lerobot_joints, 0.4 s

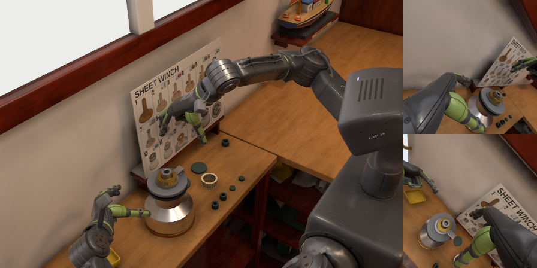R joints 108 26 -84 96 76 -82 58, 520 -31 284, 0 -1 -100, 97 25 -1, 96, tips 15 -12 123, 24 105 124, 6 106 125, -10 41 66, -21 39 60. L joints 49 57 -44 96 113 -43 30, 534 170 193, -12 -90 -43, -99 12 2, 96, tips 15 12 123, 24 -105 124, 6 -106 125, -10 -41 66, -21 -39 60. Torso joints 369. Base. Camera -53 669 979, 47 -64 -61, -81 -59 0
{"right_j1.pos": 107.8, "right_j2.pos": 25.7, "right_j3.pos": -84.5, "right_j4.pos": 96.4, "right_j5.pos": 76.3, "right_j6.pos": -81.8, "right_j7.pos": 57.6, "right_grip.pos": 100, "right_thumb_x.pos": 15.1, "right_thumb_y.pos": -12.3, "right_thumb_z.pos": 123.0, "right_index_x.pos": 24.0, "right_index_y.pos": 105.4, "right_index_z.pos": 124.3, "right_middle_x.pos": 5.9, "right_middle_y.pos": 106.3, "right_middle_z.pos": 125.3, "right_ring_x.pos": -9.8, "right_ring_y.pos": 40.5, "right_ring_z.pos": 66.3, "right_little_x.pos": -21.4, "right_little_y.pos": 38.9, "right_little_z.pos": 59.8, "left_j1.pos": 48.7, "left_j2.pos": 57.4, "left_j3.pos": -43.7, "left_j4.pos": 95.7, "left_j5.pos": 112.6, "left_j6.pos": -43.3, "left_j7.pos": 29.7, "left_grip.pos": 100, "left_thumb_x.pos": 15.1, "left_thumb_y.pos": 12.3, "left_thumb_z.pos": 123.0, "left_index_x.pos": 24.0, "left_index_y.pos": -105.4, "left_index_z.pos": 124.3, "left_middle_x.pos": 6.0, "left_middle_y.pos": -106.2, "left_middle_z.pos": 125.3, "left_ring_x.pos": -9.6, "left_ring_y.pos": -40.6, "left_ring_z.pos": 66.4, "left_little_x.pos": -21.2, "left_little_y.pos": -38.9, "left_little_z.pos": 59.8, "t1.pos": 369.1, "forward.pos": 0.0, "left.pos": 0.0, "turn_left.pos": 0.0}

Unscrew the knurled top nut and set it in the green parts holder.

{"right_j1.pos": 107.1, "right_j2.pos": 24.4, "right_j3.pos": -84.9, "right_j4.pos": 95.7, "right_j5.pos": 75.3, "right_j6.pos": -81.3, "right_j7.pos": 58.3, "right_grip.pos": 85, "right_thumb_x.pos": 15.1, "right_thumb_y.pos": -1.3, "right_thumb_z.pos": 124.0, "right_index_x.pos": 24.0, "right_index_y.pos": 90.9, "right_index_z.pos": 125.3, "right_middle_x.pos": 5.9, "right_middle_y.pos": 94.8, "right_middle_z.pos": 125.3, "right_ring_x.pos": -9.9, "right_ring_y.pos": 40.7, "right_ring_z.pos": 66.3, "right_little_x.pos": -21.5, "right_little_y.pos": 39.2, "right_little_z.pos": 59.4, "left_j1.pos": 48.1, "left_j2.pos": 58.3, "left_j3.pos": -43.5, "left_j4.pos": 97.0, "left_j5.pos": 112.6, "left_j6.pos": -42.9, "left_j7.pos": 30.2, "left_grip.pos": 97, "left_thumb_x.pos": 15.1, "left_thumb_y.pos": 7.3, "left_thumb_z.pos": 124.0, "left_index_x.pos": 24.0, "left_index_y.pos": -98.4, "left_index_z.pos": 125.3, "left_middle_x.pos": 6.0, "left_middle_y.pos": -101.2, "left_middle_z.pos": 125.3, "left_ring_x.pos": -9.6, "left_ring_y.pos": -40.7, "left_ring_z.pos": 66.3, "left_little_x.pos": -21.4, "left_little_y.pos": -39.2, "left_little_z.pos": 59.4, "t1.pos": 369.1, "forward.pos": 0.2, "left.pos": -0.2, "turn_left.pos": 0.0}
